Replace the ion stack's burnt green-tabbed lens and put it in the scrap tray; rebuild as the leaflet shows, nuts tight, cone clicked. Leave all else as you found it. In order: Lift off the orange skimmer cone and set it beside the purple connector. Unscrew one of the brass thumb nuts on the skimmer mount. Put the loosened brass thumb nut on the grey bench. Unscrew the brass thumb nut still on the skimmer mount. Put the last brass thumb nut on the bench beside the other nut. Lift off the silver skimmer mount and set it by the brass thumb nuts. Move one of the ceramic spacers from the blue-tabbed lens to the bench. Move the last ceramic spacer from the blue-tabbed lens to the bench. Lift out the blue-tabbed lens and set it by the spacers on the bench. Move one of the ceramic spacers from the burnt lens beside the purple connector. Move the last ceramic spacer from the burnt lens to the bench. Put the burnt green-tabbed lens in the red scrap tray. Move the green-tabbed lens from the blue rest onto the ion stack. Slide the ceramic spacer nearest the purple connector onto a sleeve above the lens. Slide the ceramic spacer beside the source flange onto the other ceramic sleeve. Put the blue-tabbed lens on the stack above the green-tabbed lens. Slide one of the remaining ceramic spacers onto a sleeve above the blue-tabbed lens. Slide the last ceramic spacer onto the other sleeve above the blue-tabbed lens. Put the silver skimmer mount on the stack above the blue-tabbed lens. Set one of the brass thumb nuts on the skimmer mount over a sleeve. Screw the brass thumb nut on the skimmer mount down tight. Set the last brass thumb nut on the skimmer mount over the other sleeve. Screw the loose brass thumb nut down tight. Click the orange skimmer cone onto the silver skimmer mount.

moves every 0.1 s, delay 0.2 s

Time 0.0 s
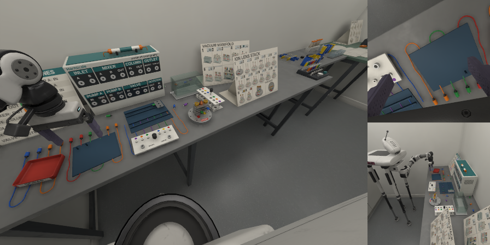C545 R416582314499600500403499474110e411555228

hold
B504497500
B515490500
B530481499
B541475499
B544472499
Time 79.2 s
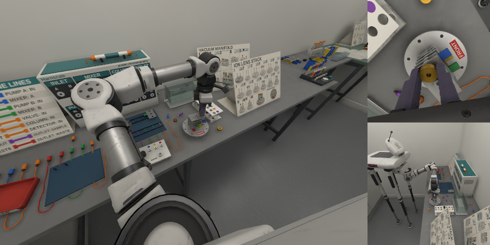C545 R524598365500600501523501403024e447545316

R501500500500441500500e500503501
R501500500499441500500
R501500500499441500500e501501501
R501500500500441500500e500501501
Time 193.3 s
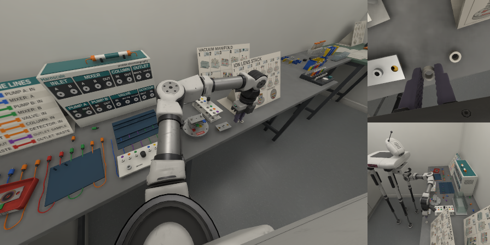C545 R575608369500600501590500543018e490553334

R465462494499495500500
R454476492500494500500
R449488492500494500500
R446498492500494501500
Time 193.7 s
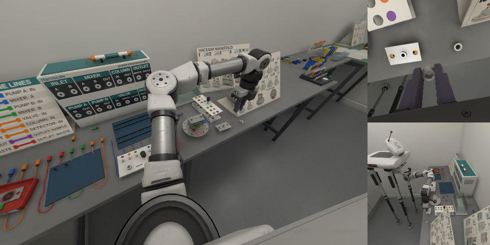C545 R562593367500600501587499550017e479545330

R445501491499494501500
R445502491499494500500
R445502491500495500500
R446503491500495500500
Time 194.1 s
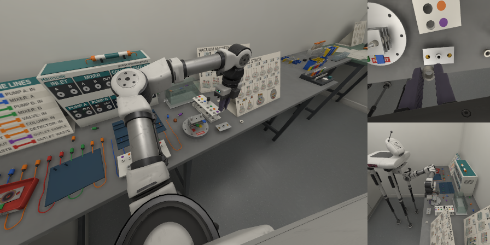C545 R540592364500600501582500557017e459543322

R448503492500495501500e460504474
R454502493499496500500e467506477
R463501494e473506480
R474501496
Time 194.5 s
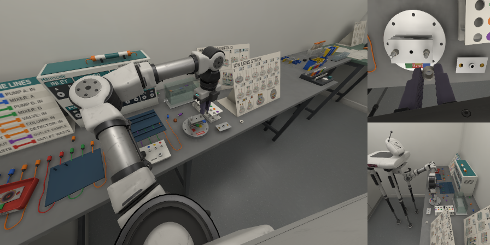C545 R522593361500600501579499562017e442545312

R484501497
hold
R498500500
hold
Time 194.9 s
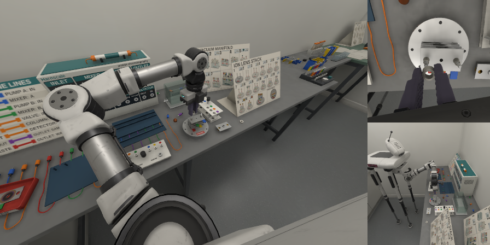C545 R512594359500600500578500562017e437546308

hold
hold
R500509500
R500516500
R500518500
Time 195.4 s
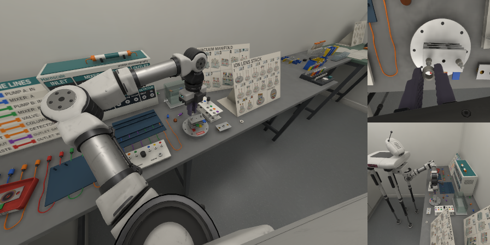C545 R512596359500600500578500562017e437546308

R500512500500501501500
R500508500500507500500
R500505500501515500500
R500503500501519500500
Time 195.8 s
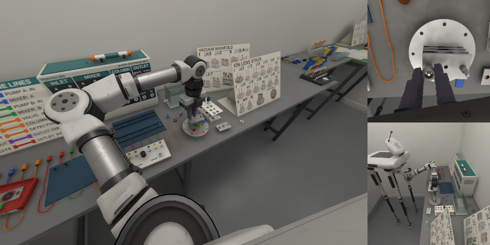C545 R512601359500600500582500557017e436548308

R500501500500520500500
R500502500500520500500
R500503500500519500500
R500502500500512500500
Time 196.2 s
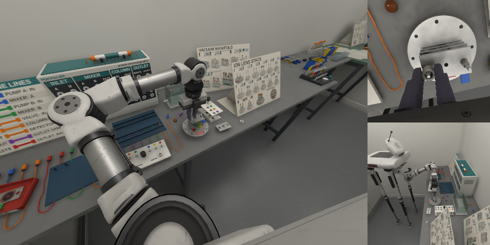C545 R512601359500600501595500532017e436551309

hold
hold
hold
R500503500500492500500
R500505500500485500500
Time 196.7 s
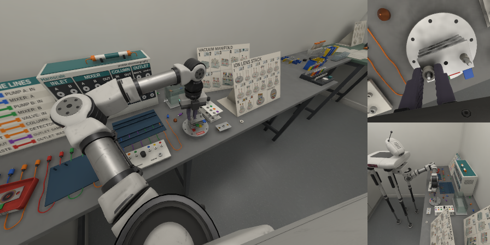C545 R512602359500600501597500526017e435552309

R500505500500480500500
R500504500500480500500
R500503500500480500500
R499501500500481500511
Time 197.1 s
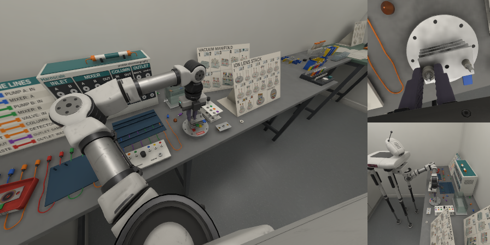C545 R512603359500600501589500545017e436551309

R499501500500488500500e500500500
R500501500500495500500
hold
hold
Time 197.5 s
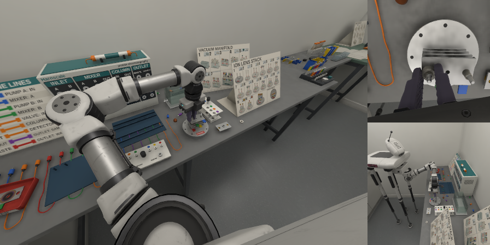C545 R511604359500600501578500563028e435550308

hold
R500497500
R500494500
R500490500
R500487500
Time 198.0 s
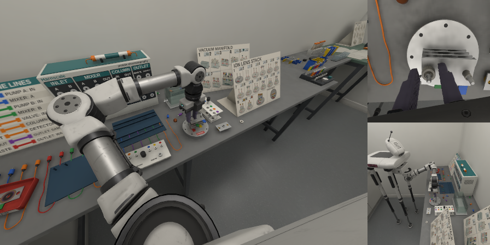C545 R512603359500600501578500563028e436550308

R500482500
R502479500
R510479502500499500500
R522482505
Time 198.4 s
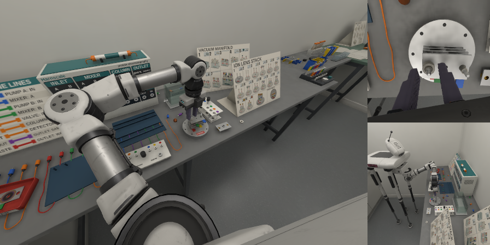C545 R512596359500600501578500563028e437546308

R538489508500497500500
R549496511500497500500
R554500512500496500500
R554500512500496500500e546499528
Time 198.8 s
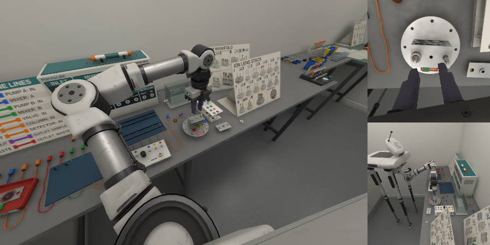C545 R522591361500600501576500565028e447542315

R554500511500496500500e547501525
R554501511500497500500
R555501511500497500500
R555500512500496500500
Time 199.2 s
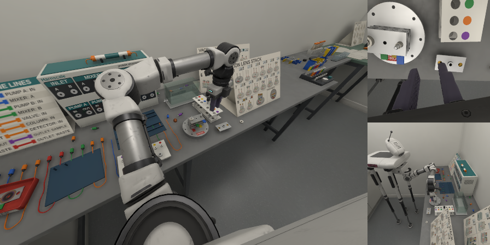C545 R544591366499600500572500569028e466542325

R554501512501496500500
R553505512501496499500
R551514511500497499500
R546524510500497500500
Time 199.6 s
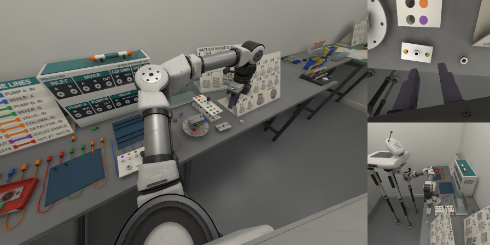C545 R569592371499600500568500573028e488543331

R535536508501496500500
R523544505501496500500
R511544503
R504538501
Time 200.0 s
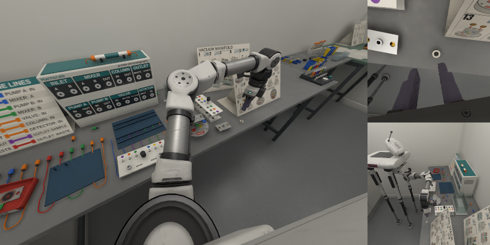C545 R584604374499600500565500576028e503550334

R501526500
R500516500
R500507500
R499503500
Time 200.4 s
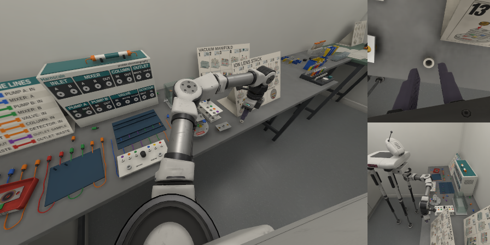C545 R585615374499600501564500577028e503556335

hold
hold
hold
R501510500
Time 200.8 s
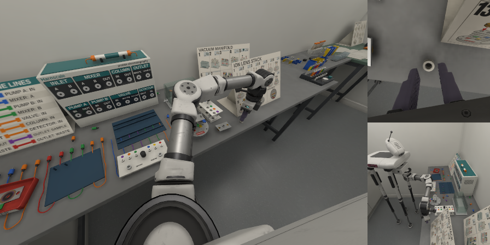C545 R585617374499600501564500577028e503556335

R501520500
R500521499
R500512500
R500504500
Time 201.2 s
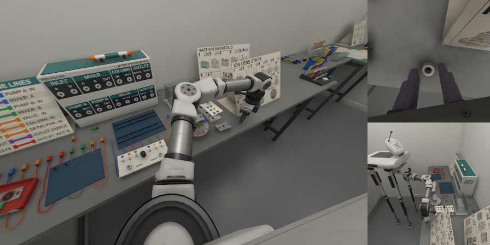C545 R585623374499600501564500577028e503559336

hold
R500500500
R500500500500499500472
hold
hold
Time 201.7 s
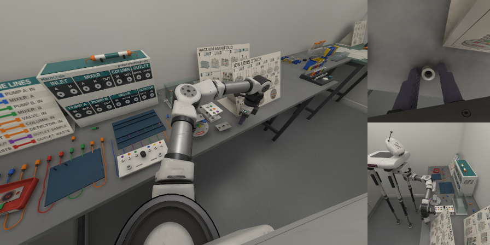C545 R585624374499600501564500577028e503559336

hold
hold
hold
hold
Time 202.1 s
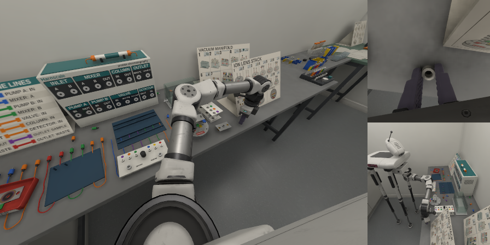C545 R585624374499600501564500577018e503559336

hold
R500494500
R500485500
R500471501
R499460500500501500500
R496451499
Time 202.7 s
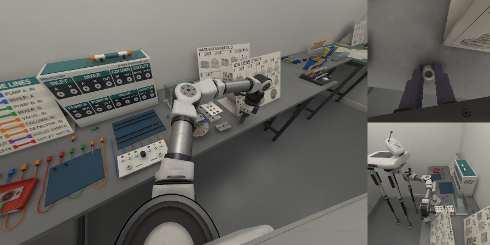C545 R585618374499600501564500577018e503557335

R491450498500501500500
R480454497500501500500
R468462495500502500500
R456475493e457487494
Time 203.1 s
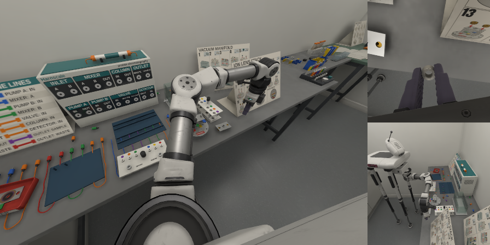C545 R583601374500600501565499576018e500547333

R450487492499501500500
R447497492499501500500
R446500491
R446502491500502500500
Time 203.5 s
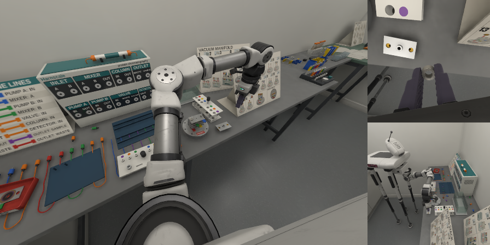C545 R565592371500600501566499575018e481543330

R447502491
R448503491
R450502491499501500500
R456502493
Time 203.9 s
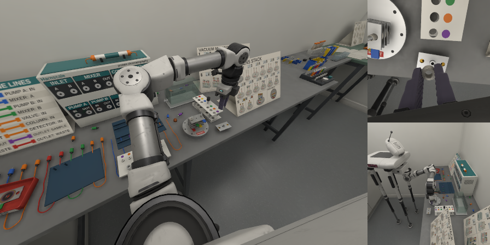C545 R544592368500600501568499574018e461542323

R464501494
R475502496
R485501498
R493501499
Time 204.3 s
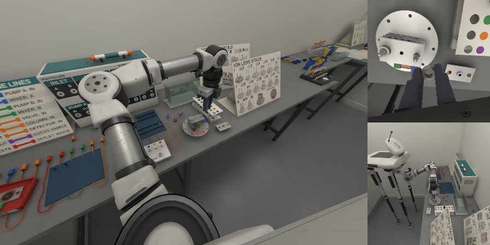C545 R526593365500600500568500573018e449542316

hold
hold
hold
R500508500
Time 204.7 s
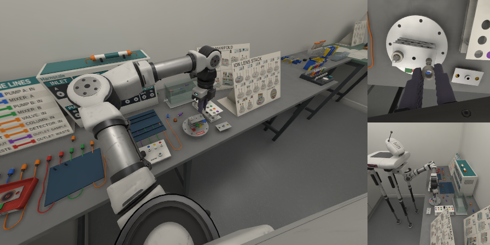C545 R524594365500600500568500573018e447542315

R501515500e498509503
R501517499e498510504
R500513499500502501500
R500508500501508501500
R500505500500515500500
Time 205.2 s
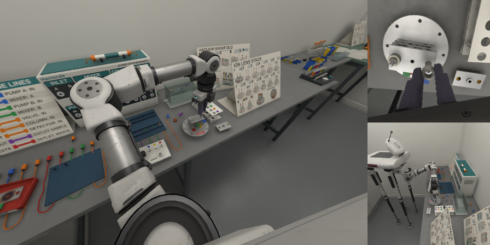C545 R524599364500600500568500573018e447545316

R500503500500519499500
R500502500500520500500
R500502500500520500500
R500502500500519500500
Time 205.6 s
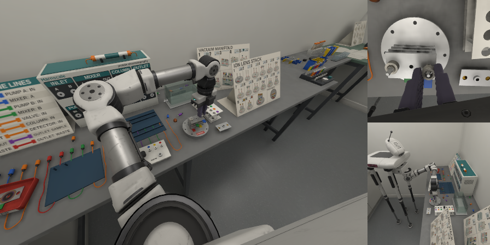C545 R524601364500600501584500554018e446548317

R499502500500512500500
hold
R500500500
hold
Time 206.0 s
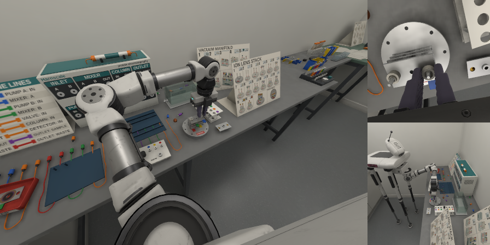C545 R524602364499600500592500539018e446550317

hold
R500502500500492500500
R500504500500485500500
R500506500500480500500
R500505500500480500500
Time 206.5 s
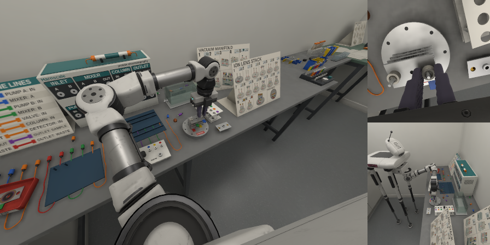C545 R524602364499600501589500545018e446549317

R500503500500480500500
R500501500500481500510
R500501500500488500500
hold
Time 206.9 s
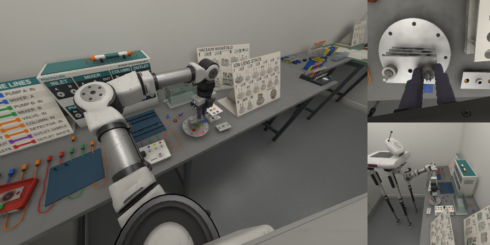C545 R524604365499600501571500570018e446547317

hold
hold
R500500500500500500500
hold
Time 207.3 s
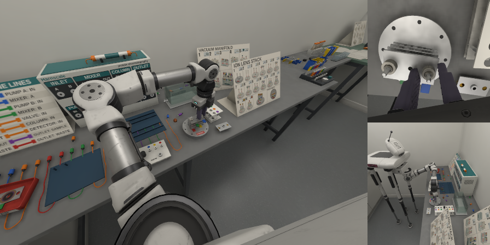C545 R524604365499600501569500573028e446547316

hold
R500497500
R500494500
R500490500
R500487500
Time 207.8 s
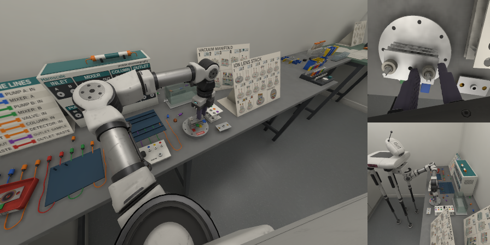C545 R524602364499600501568500573028e447546316

R500483500e501496499
R502480500500501500540
R511479500500504500540
R523481499500507500540
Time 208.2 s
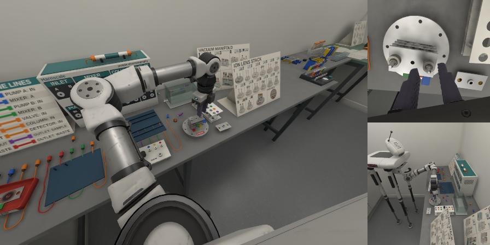C545 R524596364499600501569500573028e447544316

R538488498500510500540
R548497498500512500540
R553507498500514500530
R551515498500514500500
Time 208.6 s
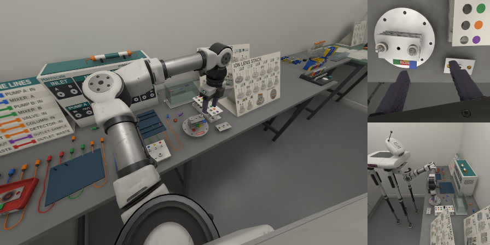C545 R538591364499600501577500563073e458542321

R539529498500514500500
R527540499500513499500
R514542499500510499500
R507536499500507500500
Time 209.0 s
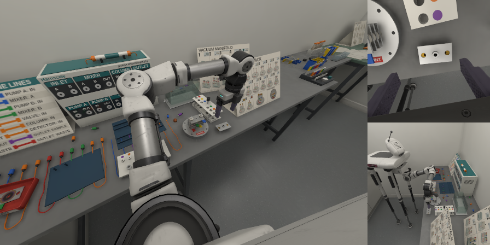C545 R554602363499600501588500547089e470547329

R502525500500504500500
R501516500
R499508500
hold
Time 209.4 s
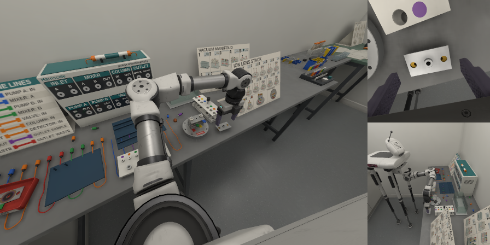C545 R556613363500600500591500541089e471553331

hold
hold
R500507500e500508502
R500515500e498511502
R500520500
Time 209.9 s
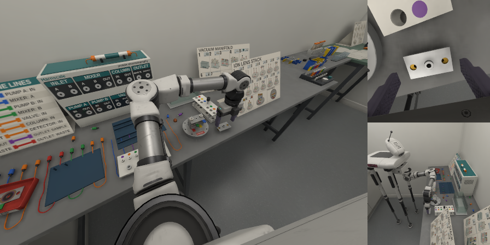C545 R556614363500600500591500541089e470554331

R500517501
R501513500
R500509500
R500505500
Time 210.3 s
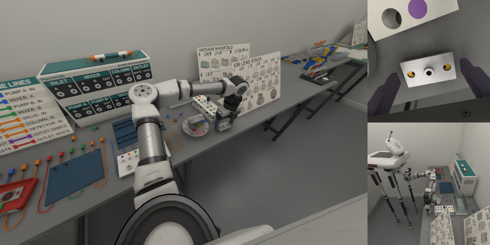C545 R556621363500600500591500541089e470558332

R500502500
hold
R500500500500500500460
R500500500500500500460
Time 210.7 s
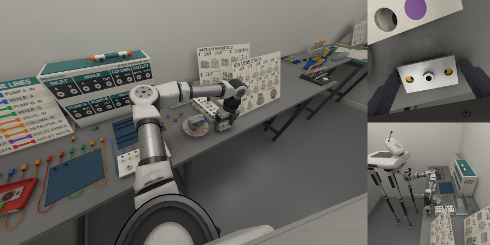C545 R556623363500600500591500541089e470558332

R500500500500500500460
hold
R500499500500500500460
R500499500500500500490
R500499500500500500490
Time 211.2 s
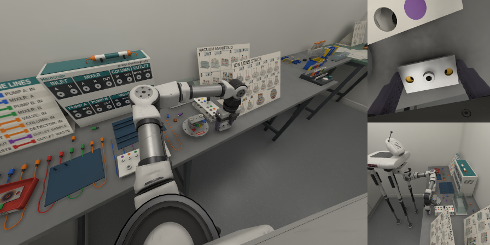C545 R556623363500600500591500541075e470558332

R500500500500500500490
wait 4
R500493500
R500485500
R500471500
R499460500
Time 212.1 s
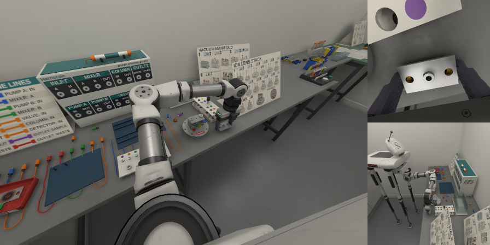C545 R556619363500600500591500541075e470557332

R496451500
R490449500
R478454499500501500500
R466462499
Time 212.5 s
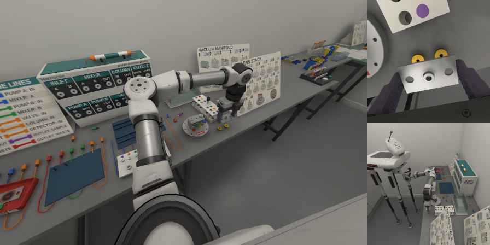C545 R554602363500600500591500541075e470548329

R455476499
R449488499
R447496499e459504479
R449500498
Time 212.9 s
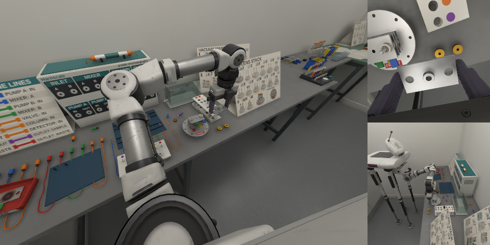C545 R538591363500600501592500540075e457544321

R457505498
R467509499
R481511500
R491511500
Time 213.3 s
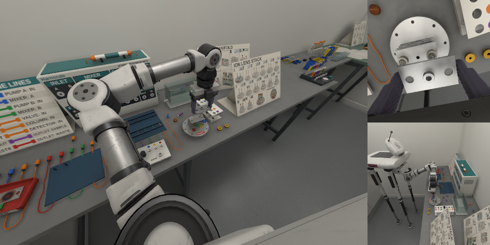C545 R519593362500600500592500540075e443546314

hold
hold
hold
R500508500497500498500
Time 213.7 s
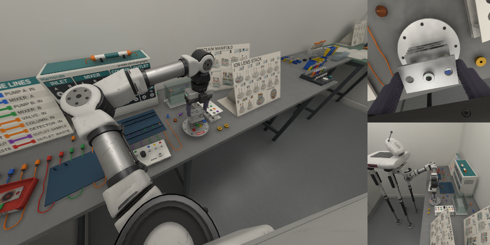C545 R518596362500600500592500540075e442548313

R500515501493500497500
R500517501491500496500
R500511500491500496500
R500507499
R500504499
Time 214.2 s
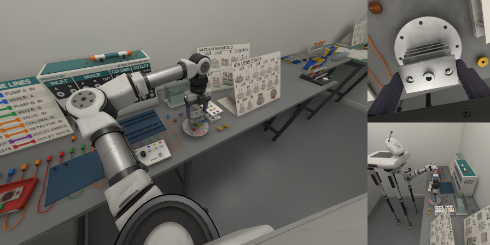C545 R518601362504600491592500540075e442553315

R501503500500500500500
hold
R500501499
R500500497
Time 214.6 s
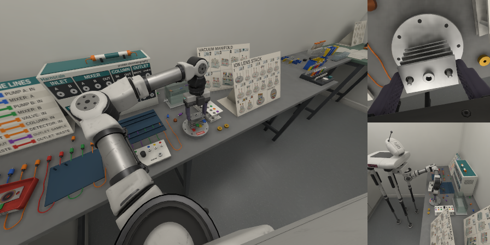C545 R518603362505599488591500540075e442554315

R501500498502500501500
R502500500504500502500
R501500500505500502500
R498500499505500502500
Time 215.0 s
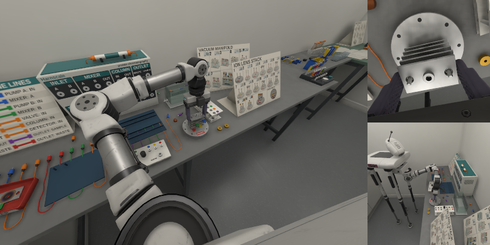C545 R518603362504599490591500540075e441553315

R499501499504500502500
R501501500504500502500
R501501501504500502500
R500501501503500501500
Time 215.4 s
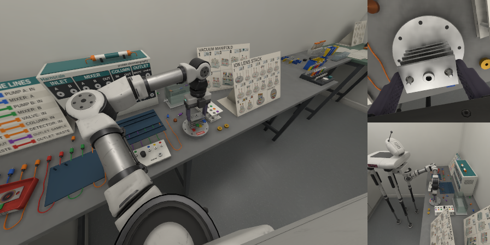C545 R518603362501600497591501540075e441551314

R499501501502500501500
hold
R500501500
hold
